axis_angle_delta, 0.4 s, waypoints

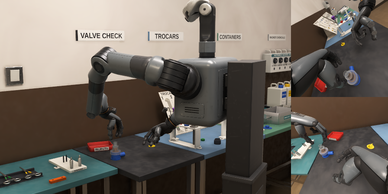R 424 -156 82, 18 70 -70, 87 -44 -22, 24, tips 17 19 123, 26 74 125, 6 44 75, -13 40 67. L 578 -79 121, 0 0 -100, -5 100 0, 48, tips 17 -15 123, 26 -79 125, 6 -79 124, -13 -41 66. Base. Camera -494 1283 574, 54 -83 -15, -84 -54 -1

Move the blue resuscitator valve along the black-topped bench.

right position: 0.0 0.0 0.1; gripper: 2.4; thumb: 0.0 -0.1 0.0; index: 0.0 0.0 0.0; middle: 0.0 0.0 0.0; ring: 0.0 0.1 0.0
left position: -0.2 0.3 -1.0; rotation: 0.28 0.96 0.07 0.5; gripper: 4.5; thumb: 0.0 -0.2 0.0; index: 0.0 0.1 0.0; middle: 0.0 0.1 0.0; ring: 0.0 0.0 0.0
base: 0.0 0.0 0.0
